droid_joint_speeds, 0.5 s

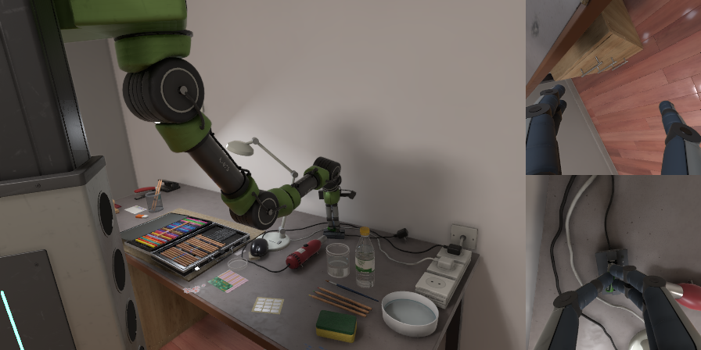R joints 56 27 71 14 -64 151, 431 -722 719, -8 -3 -100, -86 51 6, 0, tips 0 -9 145, 12 4 146, -12 4 146. L joints 5 30 63 -1 -104 -6, 689 273 690, 48 0 -88, -88 0 -48, 126, tips 0 75 145, 12 -74 147, -12 -74 147. Torso joints 504. Camera -607 -263 1252, 94 -19 -28, -22 -97 -9

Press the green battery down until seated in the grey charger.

[0.04, 0.03, -0.03, 0.04, -0.01, 0.23, 0.85, 0.000, -0.020, -0.001, 0.000, 0.029, 0.001, 0.000, 0.030, -0.001, 0.00, 0.00, 0.00, 0.00, 0.00, 0.00, 0.00, 0.000, 0.000, 0.000, 0.000, 0.000, 0.000, 0.000, 0.000, 0.000, 0.000]
